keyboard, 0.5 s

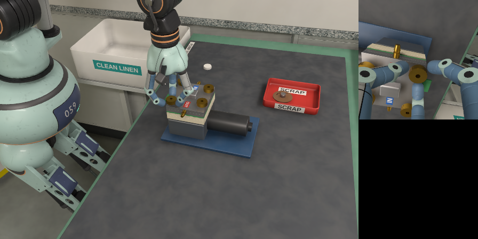R -47 468 619, 0 100 0, -81 0 59, 30, tips 0 -23 146, 20 11 146, -20 11 146. Base. Camera 603, -4 66 75, 100 6 0

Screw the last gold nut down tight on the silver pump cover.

> e13 x23 thumb 0 5 0 index -7 -4 0 middle 2 0 0
